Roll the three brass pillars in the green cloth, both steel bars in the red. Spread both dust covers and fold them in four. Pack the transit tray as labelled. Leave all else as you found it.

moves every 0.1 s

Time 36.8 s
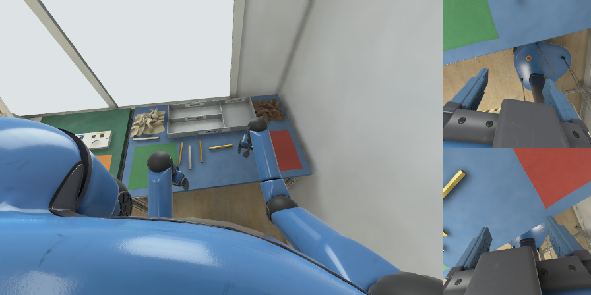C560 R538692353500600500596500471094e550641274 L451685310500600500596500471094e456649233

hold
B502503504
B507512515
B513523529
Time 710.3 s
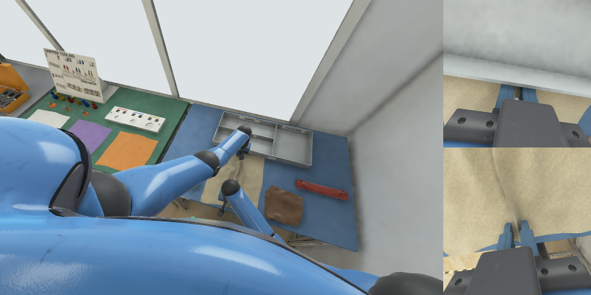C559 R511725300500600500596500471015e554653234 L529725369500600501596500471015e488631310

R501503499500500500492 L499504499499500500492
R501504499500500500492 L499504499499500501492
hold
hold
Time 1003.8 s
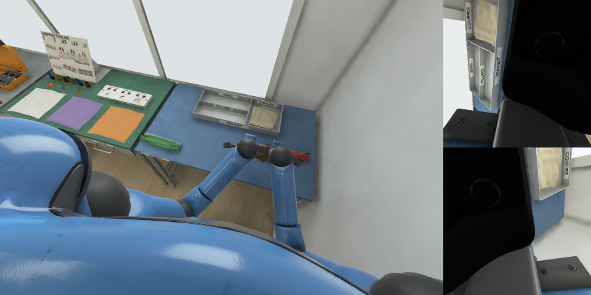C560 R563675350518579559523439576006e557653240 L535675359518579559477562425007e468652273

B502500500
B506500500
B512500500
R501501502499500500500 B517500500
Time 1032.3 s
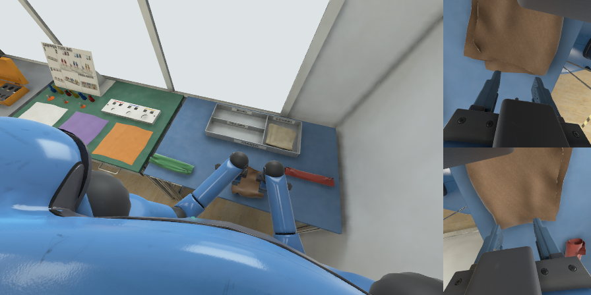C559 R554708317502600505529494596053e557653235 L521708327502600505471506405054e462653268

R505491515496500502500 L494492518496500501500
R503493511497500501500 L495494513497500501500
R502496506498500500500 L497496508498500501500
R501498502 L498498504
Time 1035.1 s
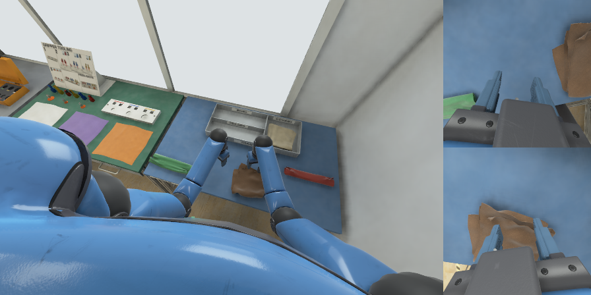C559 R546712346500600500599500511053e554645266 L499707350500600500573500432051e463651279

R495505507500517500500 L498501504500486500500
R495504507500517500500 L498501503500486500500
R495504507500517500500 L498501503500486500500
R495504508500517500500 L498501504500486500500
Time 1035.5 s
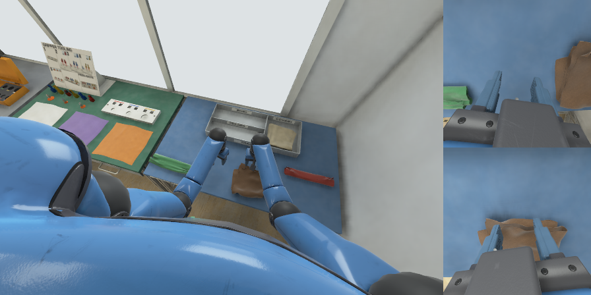C560 R544714349500600500599499485053e553643270 L498708352500600500586500449051e464651280

R495504507501516500500 L498501504500486500500
R495504506501514500500 L498501504500487500500
R496503505500512500500 L498501503500489500500
R498502504500509500500 L499501502500492500500
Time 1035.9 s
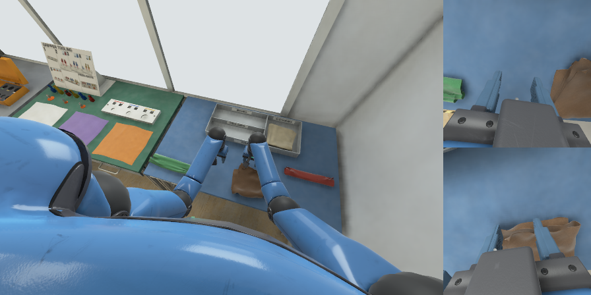C560 R542716352501600500593499463053e552641274 L497709354500600500594500467051e464651281

R499501503500506500500 L499500501500495500500
hold
hold
hold
R499502499500500501497
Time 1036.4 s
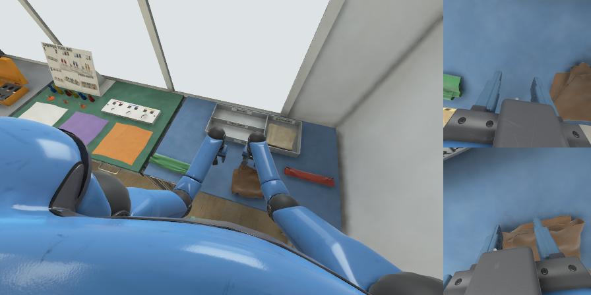C560 R542716353501600500591499458053e551641275 L497709354500600500596500471051e464651281

R498504499500501501500
R496507500500502500500
R495510500500502500500
R496511500 L500500500
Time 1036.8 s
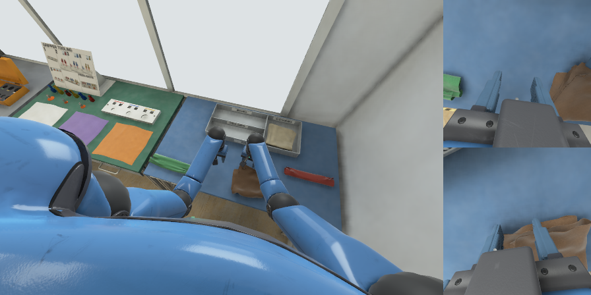C560 R540719353500600500590500456050e551640276 L497709354500600500596500471051e464651281

R497510499501501500500
R498509500
R499508500
R500505500
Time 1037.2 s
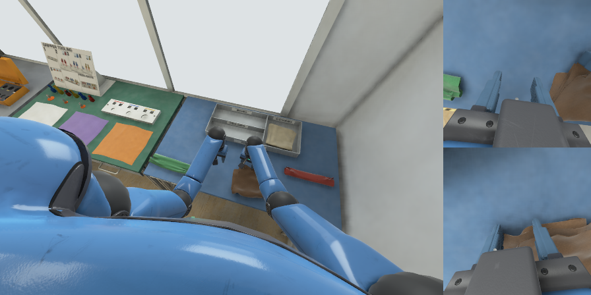C560 R539724353500600501589500455050e550639277 L497709354500600500596500471051e464651281

R500503500
hold
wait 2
R500501499
R500502499
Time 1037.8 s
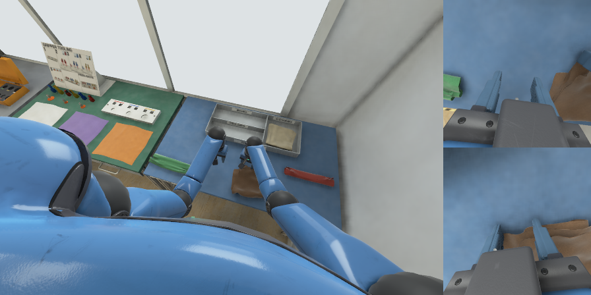C560 R539724353500600501589500455050e550639278 L497709354500600500596500471051e464651281

R500504500
hold
hold
R500503499500500501500
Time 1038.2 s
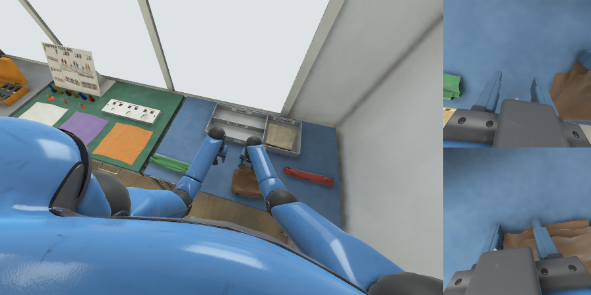C559 R539725353500600500589500455051e550639279 L497709354500600500596500471051e464651282

hold
hold
R500504499500500500495
hold
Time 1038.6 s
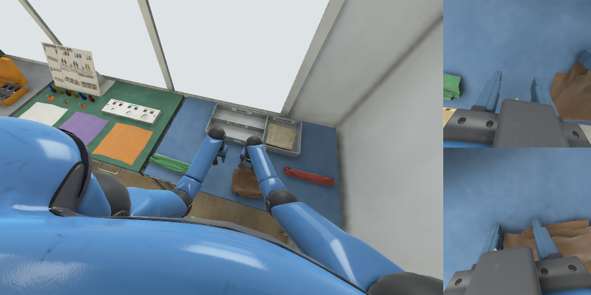C559 R539725353500600500589500455051e550639279 L497709354500600500596500471051e464651282

hold
R500503499
hold
hold
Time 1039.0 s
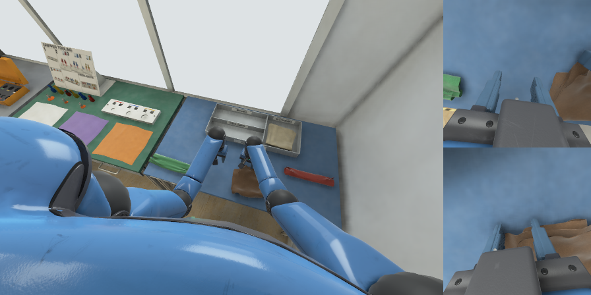C559 R539725353500600500589500455046e550639278 L497709354500600500596500471051e464651281

R500504499500500501495
hold
R500503500
hold
R500503500501500500495
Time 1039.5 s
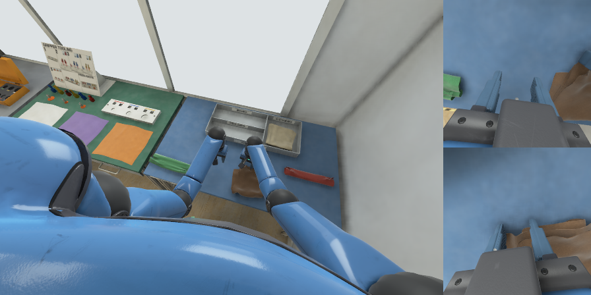C559 R540725353500600500589500455041e550638279 L497709354500600500596500471051e464651281

hold
R499504499500500501497
hold
R500503499500500500497
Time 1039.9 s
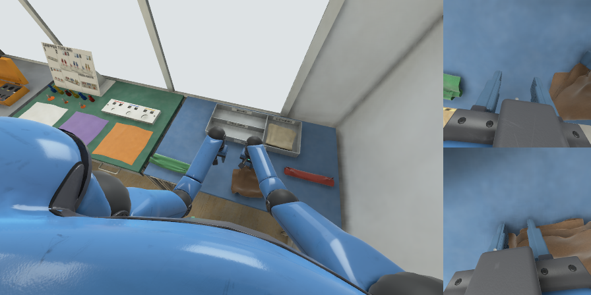C559 R539725353500600500589500455034e550638279 L497709354500600500596500471051e464651282

hold
hold
hold
R500504500501501501494
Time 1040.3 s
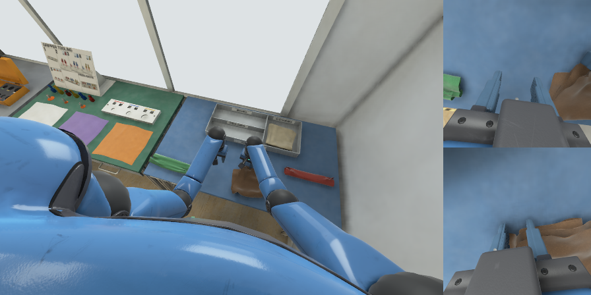C559 R540725353500600500589500455026e550638279 L497709354500600500596500471051e464651281

hold
hold
R499503500
R499503500500500500495
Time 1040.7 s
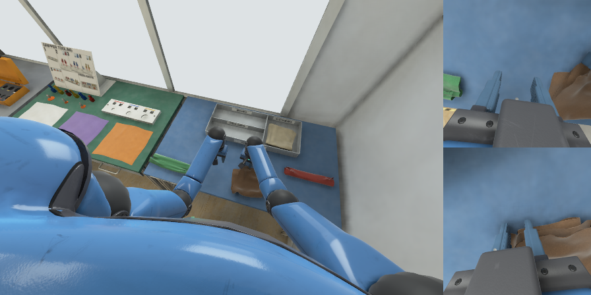C559 R539725353500600500589500455022e550639279 L497709354500600500596500471051e464651281

hold
R500503499
hold
R500504499500500500494
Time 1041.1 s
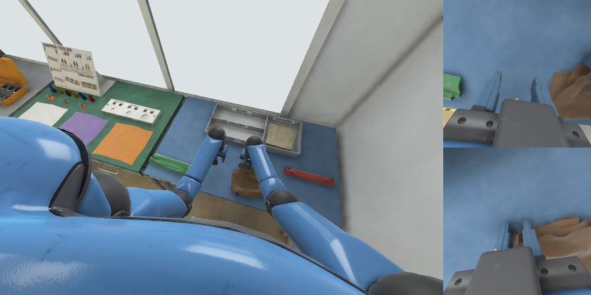C559 R539725353500600500589500455017e550639279 L497709354500600500596500471051e464651281

hold
hold
R500503499
R500503499500500501492
R500503500500500501492
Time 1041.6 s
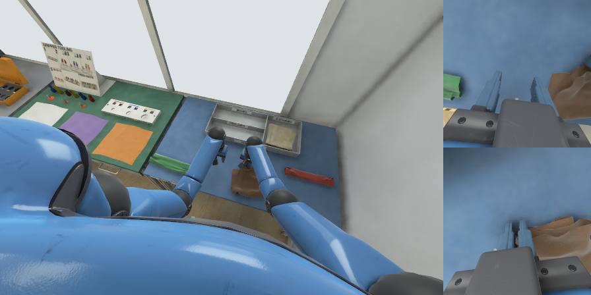C559 R539725353500600500589500455008e550639279 L497709354500600500596500471051e464651281

hold
R500504500501500500495
hold
R500503499
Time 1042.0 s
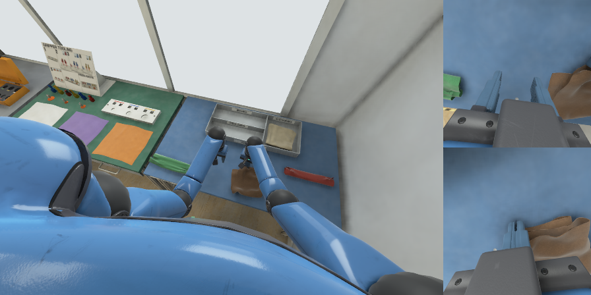C559 R540725353499600500589501455002e550639279 L497709354500600500596500471051e464651282

hold
hold
R500504499
hold
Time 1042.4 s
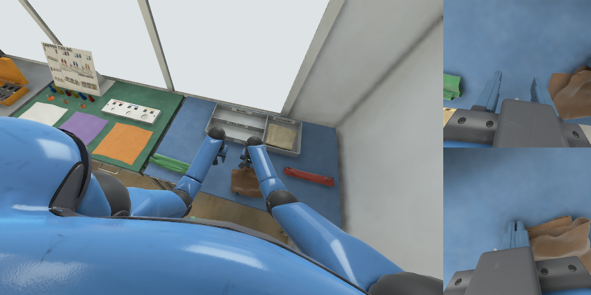C559 R539725353499600500589501455002e550639278 L497709354500600500596500471051e464651281

hold
hold
R500501500
R500502499
R500502499
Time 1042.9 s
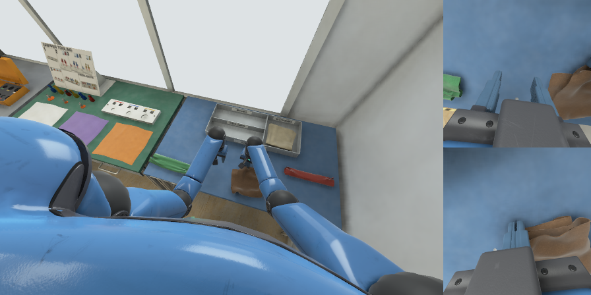C560 R539725353499600500589501455002e550639278 L497709354500600500596500471051e464651281

R500499499
R500497499
R500495498
R500491498
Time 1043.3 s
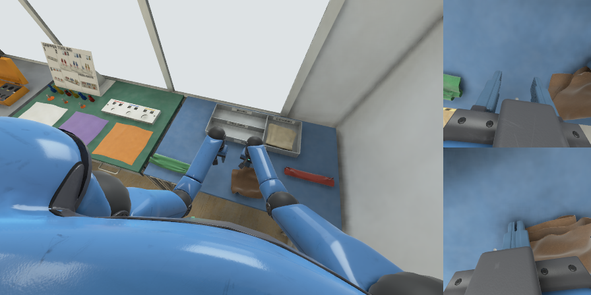C560 R539723352499600501589501455002e551640276 L497709354500600500596500471051e464651281

R500489497
R500488496
R500488496
R500488497
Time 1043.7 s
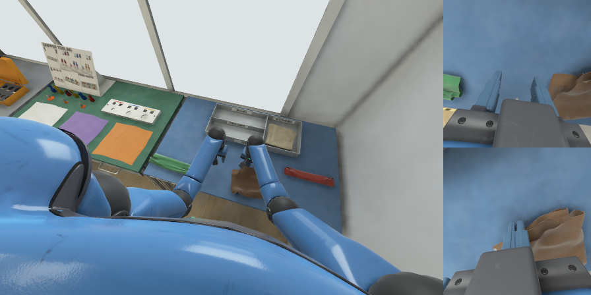C560 R540718351499600501589501455002e551642273 L497709354500600500596500471051e464651281

R500489497
R500492498
R500495499
hold
